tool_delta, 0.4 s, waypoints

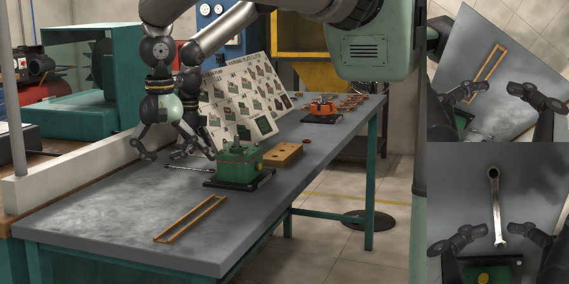R -94 465 1648, -6 100 4, 41 -2 91, 26, tips 0 -23 129, 23 103 129, 0 21 131, -23 103 129. L -118 331 1140, -1 100 0, -100 -1 -6, 24, tips 0 22 129, 23 -102 129, 0 -20 130, -23 -101 131. Base. Camera 511, -1 25 97, 100 4 0

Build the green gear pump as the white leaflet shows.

R498500546500492500499t500499500i500500500m500500500r500499500 L500500500500500500501t500500500i500501501m500500500r500497497 B500500500
